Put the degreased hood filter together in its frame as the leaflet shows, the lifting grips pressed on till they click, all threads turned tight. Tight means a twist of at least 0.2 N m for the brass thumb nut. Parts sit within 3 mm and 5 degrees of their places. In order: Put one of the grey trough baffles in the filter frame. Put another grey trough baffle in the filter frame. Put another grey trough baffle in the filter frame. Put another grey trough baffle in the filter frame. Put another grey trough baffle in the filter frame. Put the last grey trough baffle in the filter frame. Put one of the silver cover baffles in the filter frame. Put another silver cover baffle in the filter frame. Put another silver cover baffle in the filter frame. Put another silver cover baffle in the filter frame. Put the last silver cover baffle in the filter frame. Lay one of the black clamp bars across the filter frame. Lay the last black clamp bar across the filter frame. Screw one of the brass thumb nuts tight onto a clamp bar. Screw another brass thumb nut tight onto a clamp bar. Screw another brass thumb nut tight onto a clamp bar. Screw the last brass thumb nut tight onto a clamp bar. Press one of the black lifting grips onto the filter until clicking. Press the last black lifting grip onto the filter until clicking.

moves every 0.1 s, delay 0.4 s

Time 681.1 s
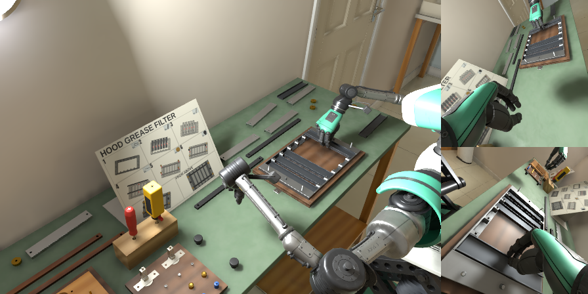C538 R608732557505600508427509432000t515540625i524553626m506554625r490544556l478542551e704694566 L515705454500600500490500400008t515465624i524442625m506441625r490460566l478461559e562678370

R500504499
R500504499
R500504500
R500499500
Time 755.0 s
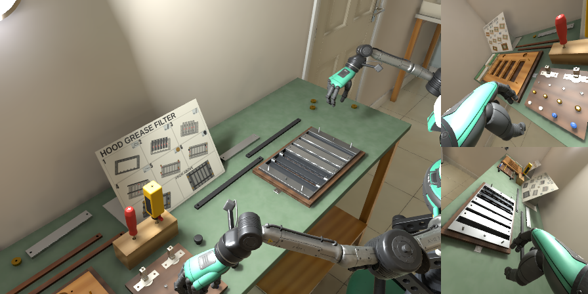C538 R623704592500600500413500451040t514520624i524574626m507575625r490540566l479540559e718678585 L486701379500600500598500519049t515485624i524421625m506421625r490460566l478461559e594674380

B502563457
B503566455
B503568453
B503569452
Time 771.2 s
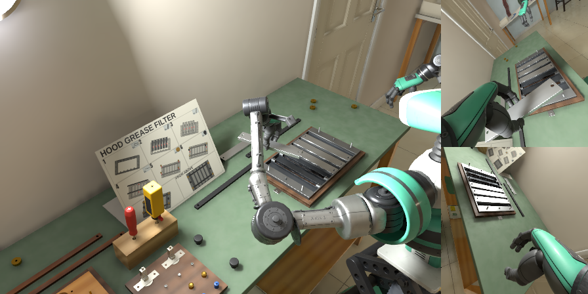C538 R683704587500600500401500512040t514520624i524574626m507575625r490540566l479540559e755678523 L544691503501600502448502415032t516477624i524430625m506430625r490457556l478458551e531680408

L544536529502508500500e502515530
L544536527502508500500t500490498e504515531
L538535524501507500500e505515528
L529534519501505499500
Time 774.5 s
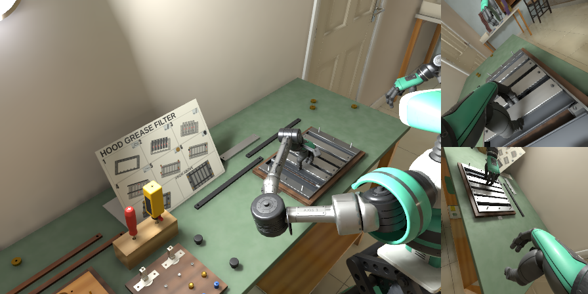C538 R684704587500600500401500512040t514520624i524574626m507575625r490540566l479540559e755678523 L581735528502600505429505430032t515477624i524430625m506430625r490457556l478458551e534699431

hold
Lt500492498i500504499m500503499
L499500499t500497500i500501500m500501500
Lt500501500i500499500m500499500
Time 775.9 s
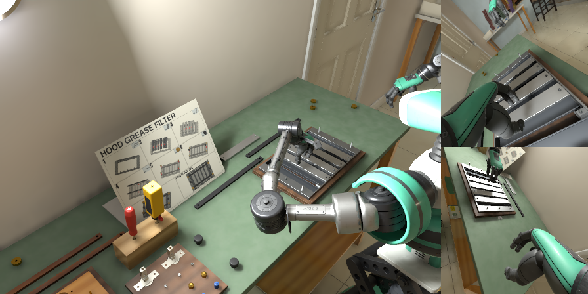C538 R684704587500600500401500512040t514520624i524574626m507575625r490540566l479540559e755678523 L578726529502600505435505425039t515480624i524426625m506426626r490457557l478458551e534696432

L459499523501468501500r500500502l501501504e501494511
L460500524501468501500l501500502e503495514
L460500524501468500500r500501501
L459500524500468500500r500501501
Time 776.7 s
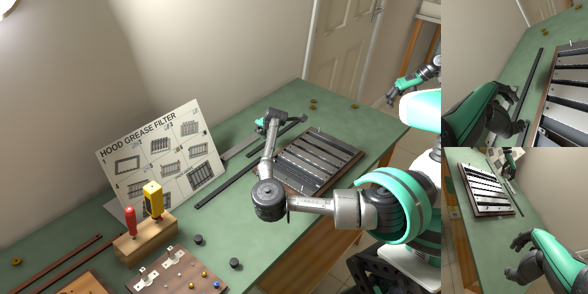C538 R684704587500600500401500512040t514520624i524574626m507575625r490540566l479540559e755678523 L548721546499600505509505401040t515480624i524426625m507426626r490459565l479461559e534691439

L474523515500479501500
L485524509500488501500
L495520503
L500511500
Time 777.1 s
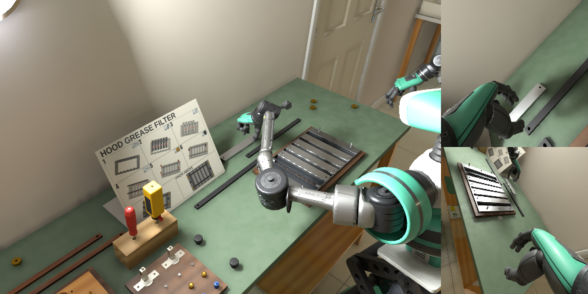C538 R684704587500600500401500512040t514520624i524574626m507575625r490540566l479540559e755678523 L529723557498600504556505417040t515480624i524426625m507426626r490460566l479461559e538690450

hold
hold
hold
L500501500t500503500i500497500m500497500
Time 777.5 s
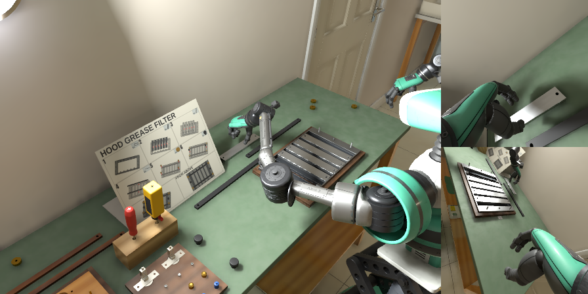C538 R683704587500600500401500512040t514520624i524574626m507575625r490540566l479540559e755678523 L522731561497600503571505430040t515480624i524426625m507426626r490460566l479461559e542693457

L500502500501499500500t500505500i500496500m500496500
L500504499
L500505499e498499499
L500506500500500501500
L500505500
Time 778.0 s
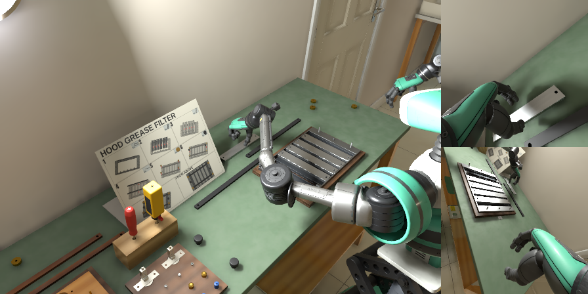C538 R684704587500600500401500512040t514520624i524574626m507575625r490540566l479540559e755678523 L522732561496600503571505430041t515481624i524425625m507425626r490460566l479461559e542693456

L501505500
L500505500
L500506500
L500506500
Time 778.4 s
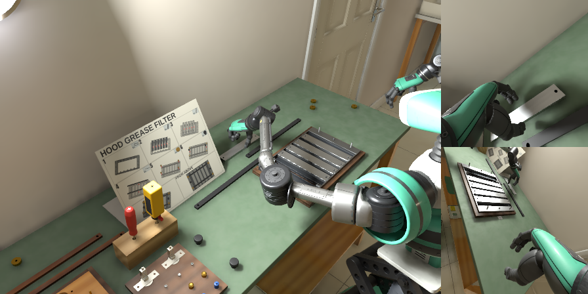C538 R684704587500600500401500512040t514520624i524574626m507575625r490540566l479540559e755678523 L522734561496600504572506431048t515485624i524422625m507422626r490460566l479461559e542693456

L500506500
L500506500
L500505499
L500505499
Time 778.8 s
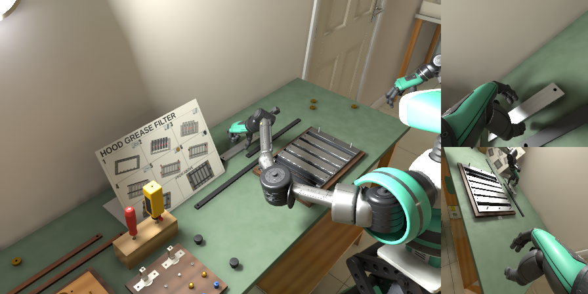C538 R684704587500600500401500512040t514520624i524574626m507575625r490540566l479540559e755678523 L522736561495600504572506431048t515485624i524422625m507422626r490460566l479461559e542694456

L500505500
L500500500
hold
hold
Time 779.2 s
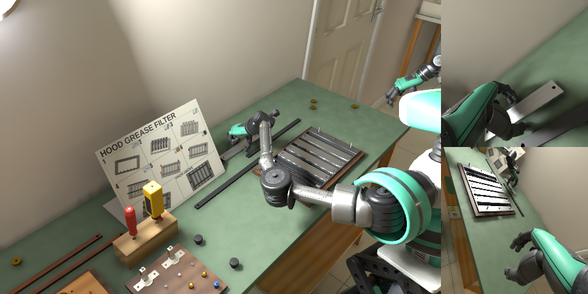C538 R684704587500600500401500512040t514520624i524574626m507575625r490540566l479540559e755678523 L522739561496600504572506431048t515485624i524422625m507422626r490460566l479461559e542695456

hold
hold
hold
Lt500496500i500503500m500503500
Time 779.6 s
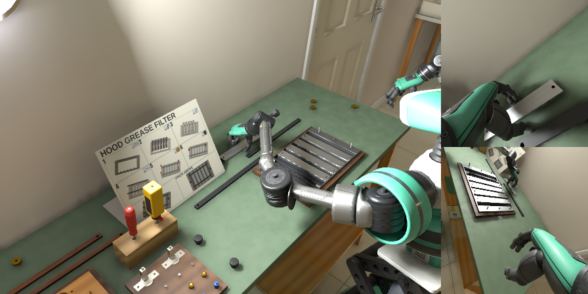C538 R684704587500600500401500512040t514520624i524574626m507575625r490540566l479540559e755678523 L522739561496600504572506431048t515485624i524422625m507422626r490460566l479461559e542695456

Lt500491500i500508500m500509500
Lt500487500i500512500m500513500
Lt500495500i500505500m500501499
Lt500497500i499500500m499501499
Lt501492498i499501499m499503498r500500497l500500498
Lt501491498i499503499l501500497
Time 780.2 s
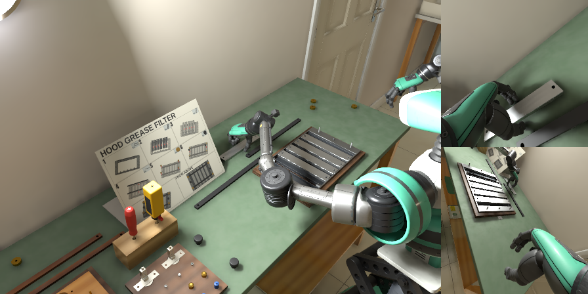C538 R684704587500600500401500512040t514520624i524574626m507575625r490540566l479540559e755678523 L522739561496600504572506431042t515482624i524425625m507425626r490460566l479461559e542695456

Lt501490498i500506499m500506499r500500497
L500498500r500500497l501499497
L500493500
L501485499t500491498i499505499r500500497l500500498
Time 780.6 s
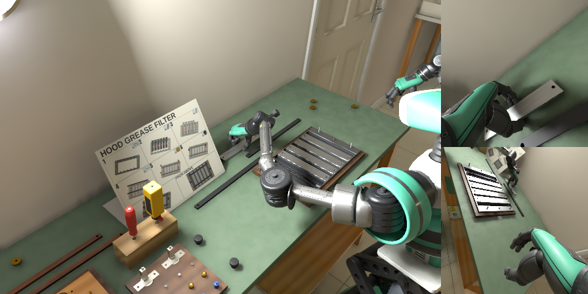C538 R684704587500600500401500512040t514520624i524574626m507575625r490540566l479540559e755678523 L522739561496600504572506431033t515477624i524429625m506429625r490460565l479461559e542695456

L503471498500502500500r500499497l500500498
L507461494500506500500
L515462487500513500500
L521472480500520499500r500499498l500499499
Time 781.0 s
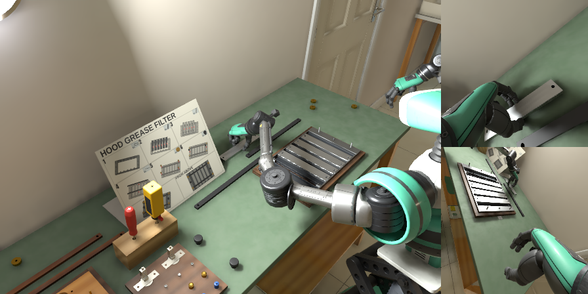C538 R683704587500600500401500512040t514520624i524574626m507575625r490540566l479540559e755678523 L522739561495600504572506431032t515477624i524430625m506430625r490460561l479461555e542695456

L526484477499524499500
L527493476499525500500e487497469
L528498476500525500500r499499499l500499499e489499470
L527499476500525499500
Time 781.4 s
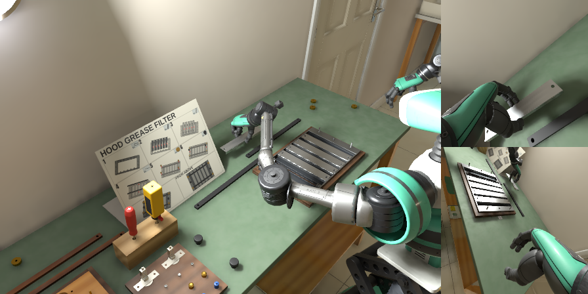C538 R684704587500600500401500512040t514520624i524574626m507575625r490540566l479540559e755678523 L525725559495600505566507425032t515477624i524430625m506430625r490459558l479461553e540691453

L527500477499525499500
L527501477499526499500
L527500476499526499500
L527500476500525499500
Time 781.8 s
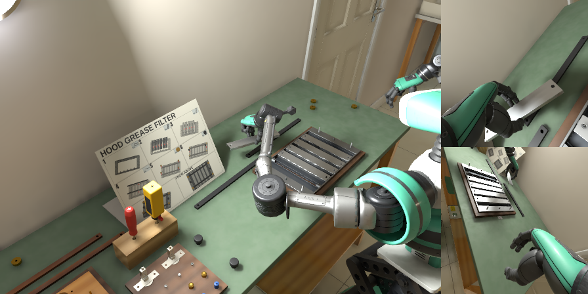C538 R683704587500600500401500512040t514520624i524574626m507575625r490540566l479540559e755678523 L535721549497600506537506407032t515477624i524430625m506430625r490458557l478459552e534691440

L527500476500525499500
L528501477499525499500
L528500477499525500500
L527501477499525500500
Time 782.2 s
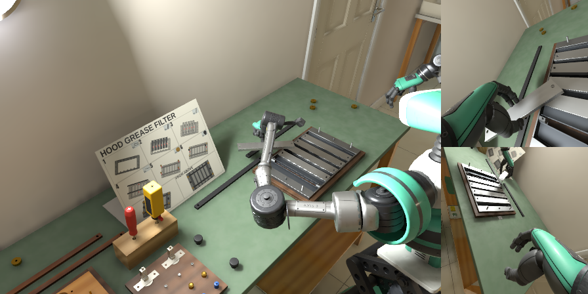C538 R684704587500600500401500512040t514520624i524574626m507575625r490540566l479540559e755678523 L547721540499600506502506400032t515477624i524430625m506430625r489457556l478459551e532691431

L527502477500525499500
L527503477499525499500e500500493
L525507478499523499500e500500495
L521510482499519499500
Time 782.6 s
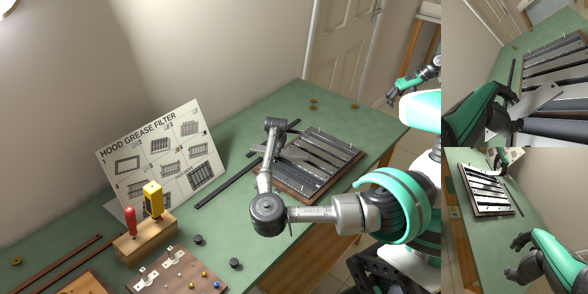C538 R684704587500600500401500512040t514520624i524574626m507575625r490540566l479540559e755678523 L558721530501600505468505405032t515477624i524430625m506430625r489457556l478459551e532692425

L513515489499512499500
L506514495500506500500
L502509499
L500503499
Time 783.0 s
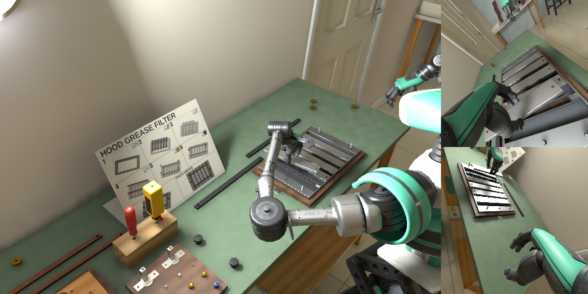C538 R684704587500600500401500512040t514520624i524574626m507575625r490540566l479540559e755678523 L567722522502600505441505419032t515477624i524430625m506430625r489457556l478459551e532692421

hold
hold
hold
L500501500
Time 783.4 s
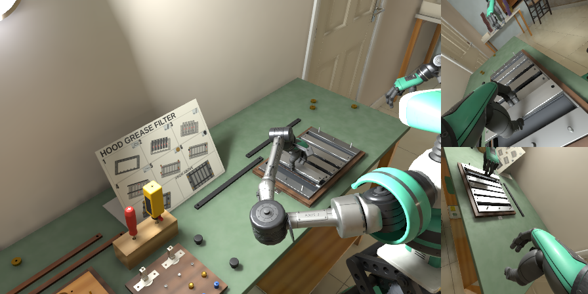C538 R683704587500600500401500512040t514520624i524574626m507575625r490540566l479540559e755678523 L572728518503600504430505429032t515477624i524430625m506430625r489457556l478459551e532694421

L501502501502500499500
L501504501
L501505500
L500505500
L500505500
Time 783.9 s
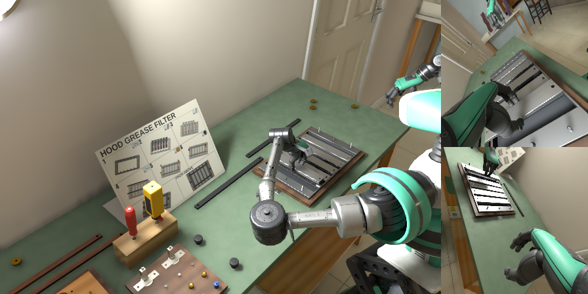C538 R684704587500600500401500512040t514520624i524574626m507575625r490540566l479540559e755678523 L572728518504600504430506429032t515477624i524430625m506430625r489457556l478459551e532694420

L500505500
L500505499
L500505499
L500505499
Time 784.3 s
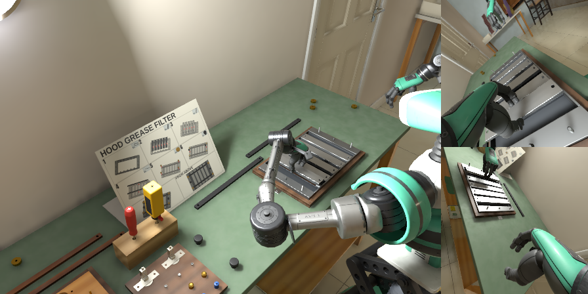C538 R684704587500600500401500512040t514520624i524574626m507575625r490540566l479540559e755678523 L572730519504600506430507429032t515477624i524430625m506430625r489457556l478459551e532695420

L500505500t499491498i500504499m500505498l500499500
L500505500
L500504500
L501504500
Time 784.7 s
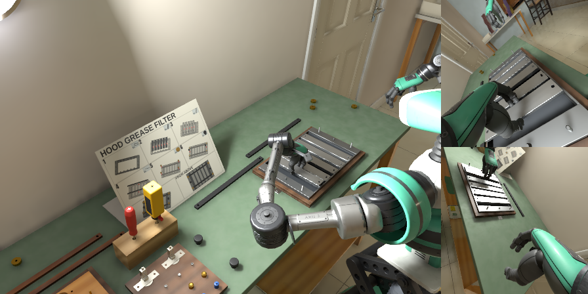C538 R684704587500600500401500512040t514520624i524574626m507575625r490540566l479540559e755678523 L572732518504600506430507429032t515477624i524430625m506430625r489457556l478459551e532695419

L500504500
L500504500
L500499500
hold
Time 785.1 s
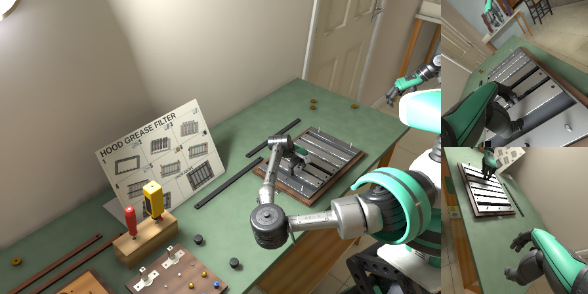C538 R684704587500600500401500512040t514520624i524574626m507575625r490540566l479540559e755678523 L572734519504600506430507429032t514477624i524430625m506430625r489457556l478458551e533696419

hold
hold
hold
hold
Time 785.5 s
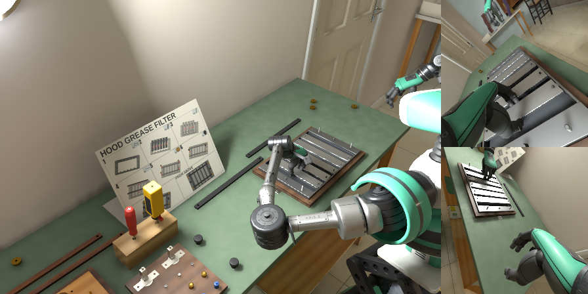C538 R684704587500600500401500512040t514520624i524574626m507575625r490540566l479540559e755678523 L572735519504600506430507429032t514477624i524430625m506430625r489457556l478458551e533696419

L500500499t501491499i500503500
Lt500496500i500501500m500502500
Lt500501500i500500499m500499500
L500499499i500499500
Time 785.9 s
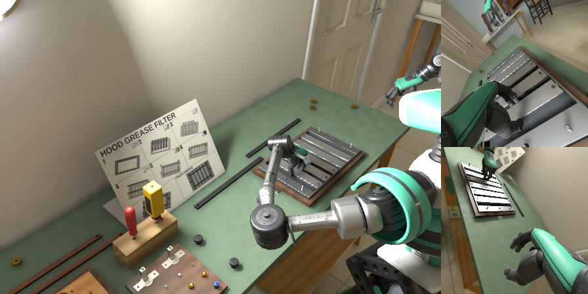C538 R684704587500600500401500512040t514520624i524574626m507575625r490540566l479540559e755678523 L572735519504600506430507429032t514477624i524430625m506430625r489457556l478458551e533696419

L500494499t500502500i500498500m500498500
L498486500500499500500t500502500i500498500m500498500
L492475499500495501500
L484468498500488501500i500498500m500498500r500501502l501502502
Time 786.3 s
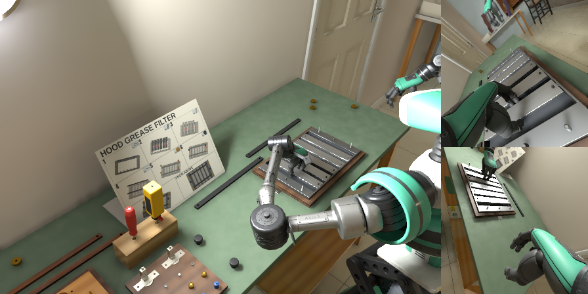C538 R684704587500600500401500512040t514520624i524574626m507575625r490540566l479540559e755678523 L572735518504600506430507429034t514479624i524430625m506429625r489457556l478458551e533696419

L473472497500479501500t501500500r500502506l500501503
L464482496499472500500t501500500r500500505l501502505
L458491495499469500500r500500503
L457496495498468500500r500500502l500500502
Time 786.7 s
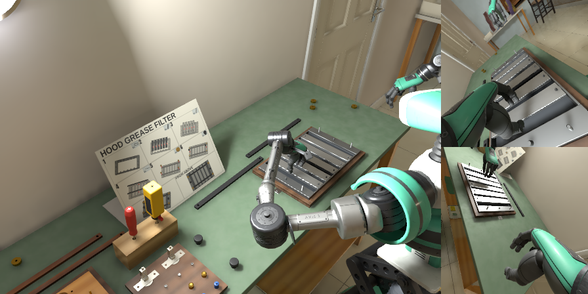C538 R684704587500600500401500512040t514520624i524574626m507575625r490540566l479540559e755678523 L570728518503600506433507426038t514480624i524427625m506427625r489457556l478458551e532695419

L458499495498468500500r500500502l500500502
L458499495499468501500r500500502
L458499495499468501500r500500502
L458499496499468500500l501500501
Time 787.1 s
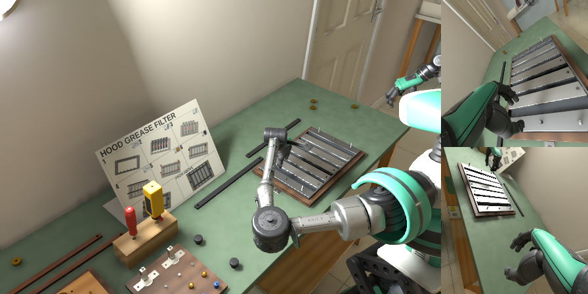C538 R684704587500600500401500512040t514520624i524574626m507575625r490540566l479540559e755678523 L555721516501600505466505406039t515480624i524426625m506426625r490458562l478460556e532690411

L458500496499468500500r500501501l501500501
L458501496499468500500e499496502
L458503495498468500500r500501501l500501501
L458507495498469500500
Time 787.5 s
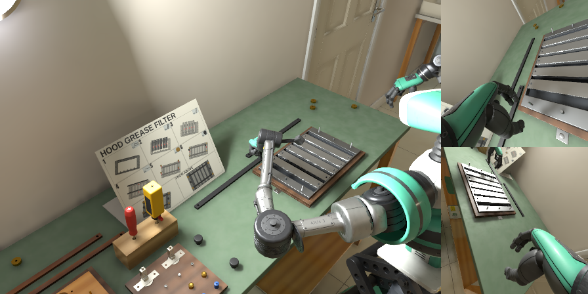C538 R684704587500600500401500512040t514520624i524574626m507575625r490540566l479540559e755678523 L538721515499600503511503401039t515480624i524426625m506426625r490459564l478460558e532687405

L465517496499473500500
L473525497499479500500
L485525498499488500500
L494518499
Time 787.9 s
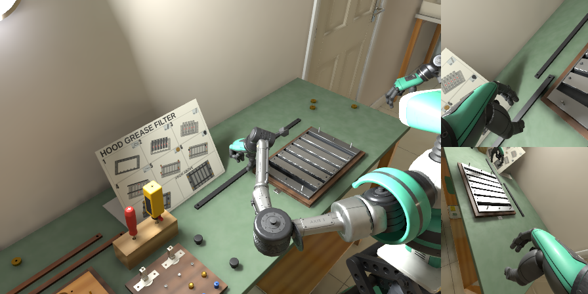C538 R684704587500600500401500512040t514520624i524574626m507575625r490540566l479540559e755678523 L521722513499600501553501415039t515480624i524426625m506426625r490460566l479461559e532686406

L500510500
hold
hold
hold
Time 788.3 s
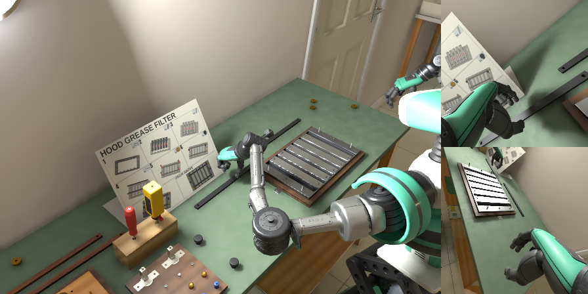C538 R683704587500600500401500512040t514520624i524574626m507575625r490540566l479540559e755678523 L511731512500600500573500431039t515480624i524426625m506426625r490460566l478461560e532689409

L500501500t500496500i500504500m500504500
L501502500i499501500m500502500
L501503500t500499500i500501500
L501503500t500499500m500501500
L501504500t501495499i500503500m500503499r500500499l501499499
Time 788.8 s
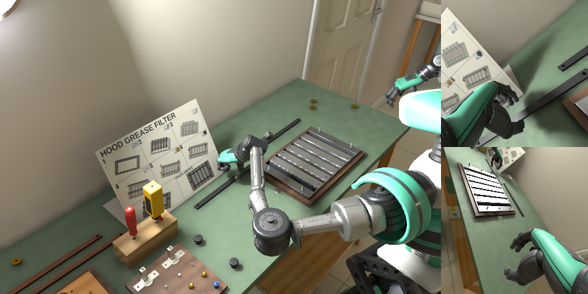C538 R684704587500600500401500512040t514520624i524574626m507575625r490540566l479540559e755678523 L511732512500600500572500431039t515480624i524426625m506426625r490460566l478461560e532689409

L501505499t501500500i500499500m500501500r501500500l501500500
L500505499t500496500i500502500m500502500r500500499
L500505500t500501501m500500501r500500501
L500505500t500497500m500501500r499500500
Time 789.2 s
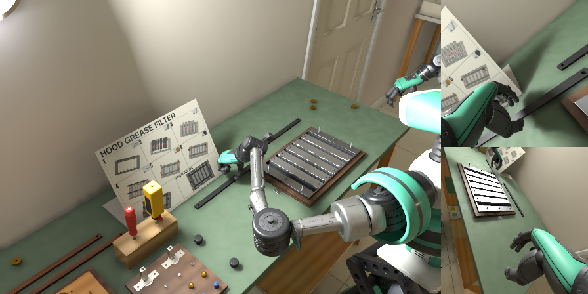C538 R684704587500600500401500512040t514520624i524574626m507575625r490540566l479540559e755678523 L512734512500600500572500431034t515477624i524428625m506429625r490460566l478461559e532689409

L500505500t500502500m500499500r500500501
L500505500
L500505500
L500505500
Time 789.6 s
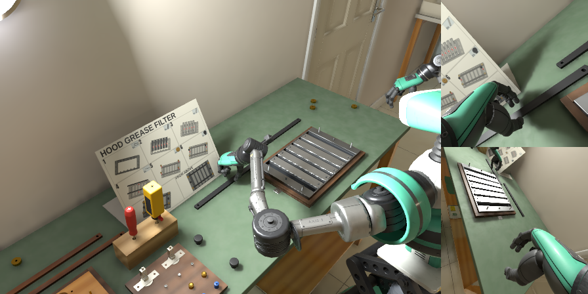C538 R684704587500600500401500512040t514520624i524574626m507575625r490540566l479540559e755678523 L512736512500600500572500431029t515475624i524430625m506430625r490460566l479461559e532690408

L500505500
L500506500
L500506499
L500505499
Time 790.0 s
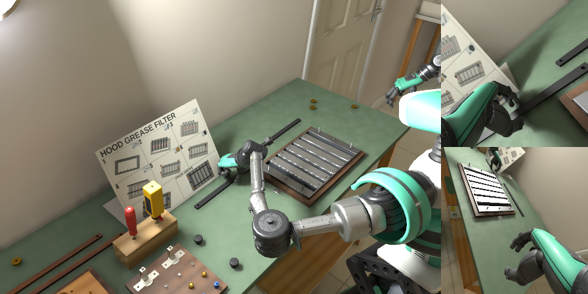C538 R684704587500600500401500512040t514520624i524574626m507575625r490540566l479540559e755678523 L512738512500600499572500431031t515476624i524431625m506430625r490460566l479461560e532691409

L500500500
hold
hold
hold
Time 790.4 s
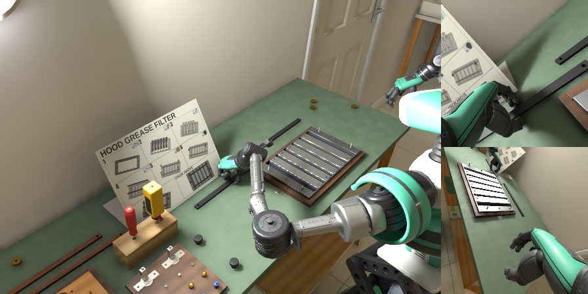C538 R684704587500600500401500512040t514520624i524574626m507575625r490540566l479540559e755678523 L512740512500600500572500431031t515476624i524431625m506430625r490460566l479461560e532691408

hold
Lt499500500
Lt500497500i500502500m500503500
L500500499t500495500i500504500m500505500
Lm500505500
Lt500496500i500504500m500505500
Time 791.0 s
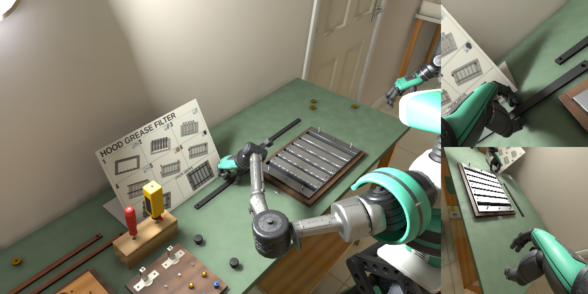C538 R684704587500600500401500512040t514520624i524574626m507575625r490540566l479540559e755678523 L512740512500600500572500431031t515476624i524431625m506430625r490460566l479461560e532691409

Lt500496500i500504500m500505500
Lt500496500i500504500m500505500
Lt500495500i500504500m500505500
Lt500495500i500504500m500503500
